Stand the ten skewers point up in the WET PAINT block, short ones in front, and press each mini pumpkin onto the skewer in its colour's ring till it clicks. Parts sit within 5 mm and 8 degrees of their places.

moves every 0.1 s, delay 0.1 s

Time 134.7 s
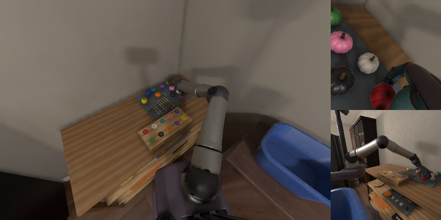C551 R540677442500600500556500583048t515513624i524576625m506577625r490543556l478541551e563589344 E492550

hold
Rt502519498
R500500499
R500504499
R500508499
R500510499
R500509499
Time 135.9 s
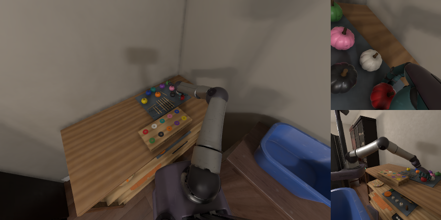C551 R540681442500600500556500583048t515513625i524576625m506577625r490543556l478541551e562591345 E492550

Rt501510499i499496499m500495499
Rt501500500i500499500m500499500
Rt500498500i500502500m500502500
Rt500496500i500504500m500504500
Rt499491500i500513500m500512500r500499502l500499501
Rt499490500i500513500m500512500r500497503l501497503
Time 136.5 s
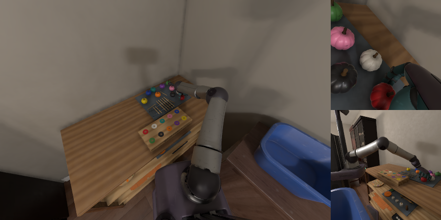C551 R540681442500600500556500583059t516508625i524581625m507582626r490543556l478541551e562591345 E492550

Rt500495500i500509500m500508500r500499505l500498505
Rr500499503
Rr500501505l500500502
Rr500499505l501500502
hold
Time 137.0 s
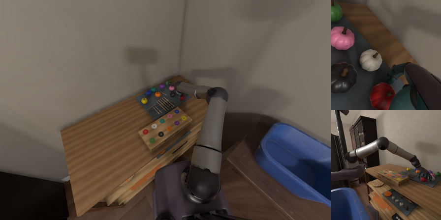C551 R540681442500600500556500583073t515503625i524590625m507590626r490541563l478539556e562591345 E492550

Rr500500502
Rr500500501l500500502
hold
R500498499
R499489498l500500501
R499478497
R499466495
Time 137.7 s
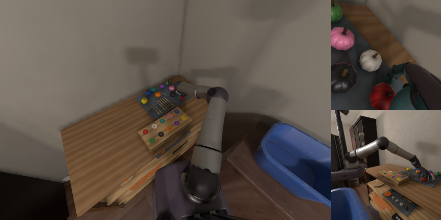C551 R539679441500600500556500583072t515503625i524590625m507590626r490540566l479539559e562589345 E492550

R498460495
R498460495e503481491
R498465496
R500476497
hold
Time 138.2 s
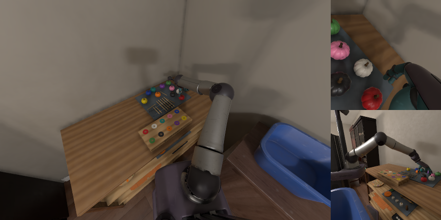C551 R539665440500600500557500583072t515503625i524590625m507590626r490540566l478539559e563581341 E492550

hold
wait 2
Rm500499500
Rt500497500i498505500m499487497
Rt500491500i495510500m498466482
Rt500487499i494511500m499459463
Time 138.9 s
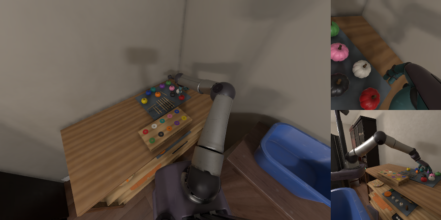C551 R539664440500600500556500583072t515501625i523593626m506582624r490540566l478539559e563581341 E492550

R500499499t500489498i494510498m501469454
Ri496505498
hold
hold
Rm500500499
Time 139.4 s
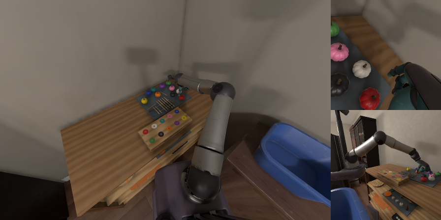C551 R539664440500600500556500583071t515488623i515605623m506543575r490540566l478539559e563581341 E492550

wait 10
R498496498499496500500t500504501i500497501
R497494497499492500500t500515501i500482498
R494493496498486499500t500517498i500482496
R492494494498480499500t500514495i500484490
R488496492497474499500t500511489i501487485
